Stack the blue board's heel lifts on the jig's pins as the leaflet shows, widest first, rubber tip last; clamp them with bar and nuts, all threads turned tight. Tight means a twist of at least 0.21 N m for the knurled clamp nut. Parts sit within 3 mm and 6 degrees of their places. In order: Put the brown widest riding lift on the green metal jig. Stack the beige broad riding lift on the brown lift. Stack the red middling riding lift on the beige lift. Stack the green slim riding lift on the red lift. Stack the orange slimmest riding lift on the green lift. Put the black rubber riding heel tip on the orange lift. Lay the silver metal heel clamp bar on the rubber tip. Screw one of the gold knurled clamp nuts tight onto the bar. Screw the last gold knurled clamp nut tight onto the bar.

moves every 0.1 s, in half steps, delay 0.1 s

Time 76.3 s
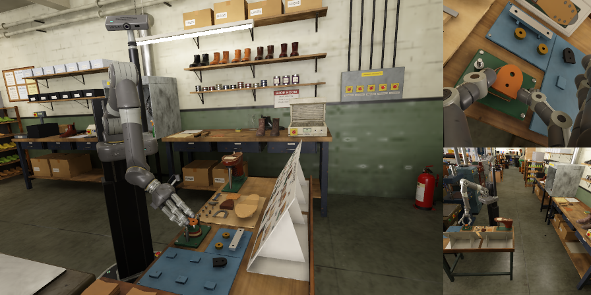C512 R459617483573564477501466406116t500458675i530597675m500597675r470510674e404474509

R499498502
hold
hold
R500500500
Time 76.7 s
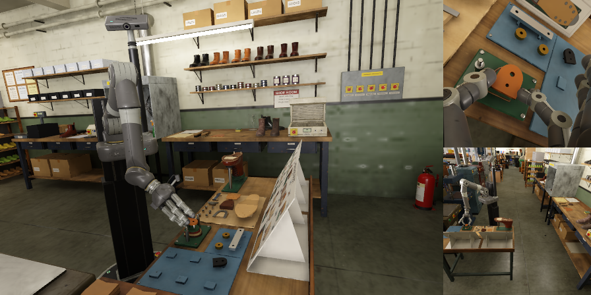C512 R459617483573564478501466406116t500458675i530597675m500597675r470510674e404474509

R500502500503500499500
R501502498506500496500
R499506497506498496500
R498510499
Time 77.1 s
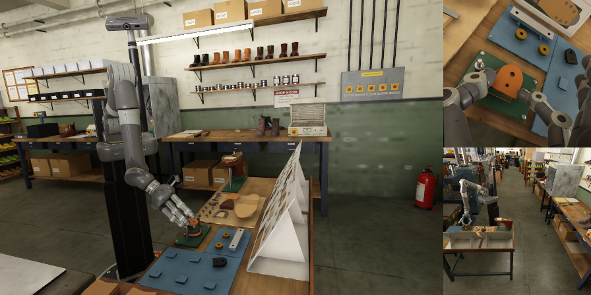C512 R459617483575564480501469405116t500458675i530597675m500597675r470510674e403475508

R500512500503498499500
R502510501
R500512500
R500516500
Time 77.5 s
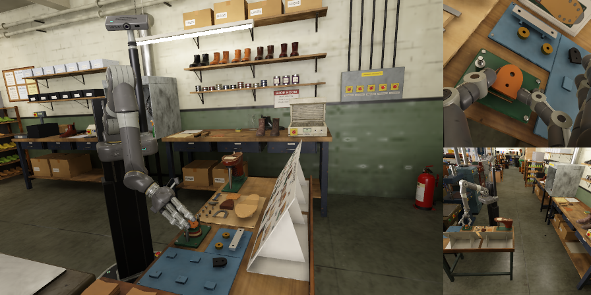C512 R459620483575563482502470405116t500458675i530597675m500597675r470510674e403477506

R500514500
R500506500
hold
hold
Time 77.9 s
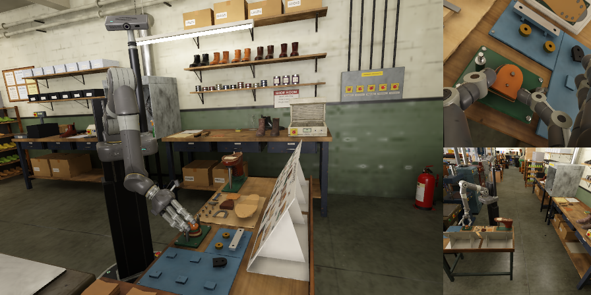C512 R459622483575563482502470405116t500457675i530597675m500597675r470510674e403480505

Rt500498501r500504500
Rt500498500r500504499
hold
Rr500504499
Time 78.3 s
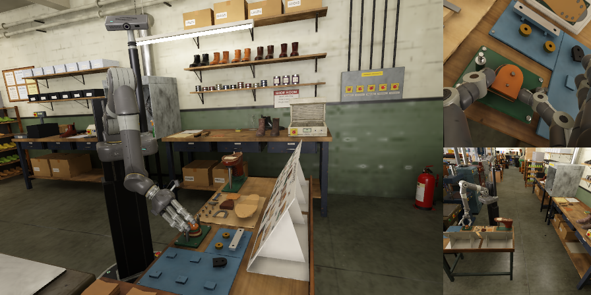C512 R459622483575563482502470405118t500456676i530597675m500597675r470513673e403480505

Rr500507502
Rr500505502
Rr500502502
Rr500499501
Rr500498501
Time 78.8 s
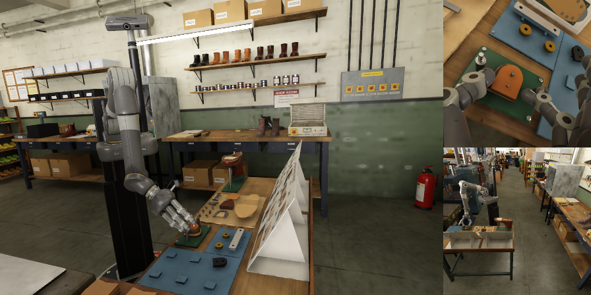C512 R459622483575563482502470405118t500456675i530597675m500597675r470517675e403480505

Rt500501500r500498501
Rr500499501
Rr500502502
R499498502r500504502
R495480502r500507502
R494458499r500508502
R504448480498494499500r500504501
